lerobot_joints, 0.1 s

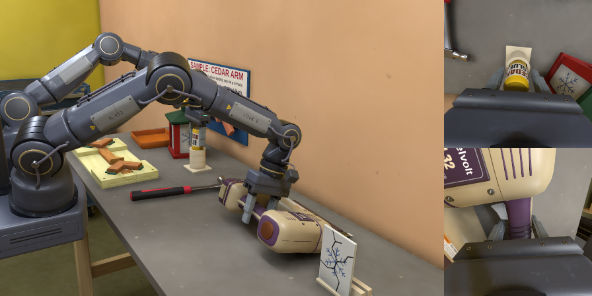R joints 20 52 -4 58 -22 80 -99, 516 -431 923, -31 1 -95, -95 8 31, 54. L joints -11 60 1 55 -22 71 21, 629 103 971, -1 0 -100, -1 100 1, 60. Torso joints 569. Base. Camera -44 -1178 1411, 49 81 -31, 86 -52 1
{"right_j1.pos": 19.9, "right_j2.pos": 52.5, "right_j3.pos": -4.0, "right_j4.pos": 58.3, "right_j5.pos": -21.7, "right_j6.pos": 80.0, "right_j7.pos": -98.7, "right_grip.pos": 49, "left_j1.pos": -11.4, "left_j2.pos": 59.9, "left_j3.pos": 1.1, "left_j4.pos": 54.6, "left_j5.pos": -21.9, "left_j6.pos": 71.4, "left_j7.pos": 20.6, "left_grip.pos": 55, "t1.pos": 569.2, "forward.pos": 0.0, "left.pos": 0.0, "turn_left.pos": 0.0}

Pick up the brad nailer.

{"right_j1.pos": 18.7, "right_j2.pos": 46.8, "right_j3.pos": -4.7, "right_j4.pos": 66.0, "right_j5.pos": -20.1, "right_j6.pos": 82.1, "right_j7.pos": -93.5, "right_grip.pos": 40, "left_j1.pos": -11.4, "left_j2.pos": 59.6, "left_j3.pos": 1.2, "left_j4.pos": 54.1, "left_j5.pos": -21.8, "left_j6.pos": 72.0, "left_j7.pos": 20.4, "left_grip.pos": 55, "t1.pos": 570.0, "forward.pos": -0.1, "left.pos": 0.0, "turn_left.pos": 0.0}
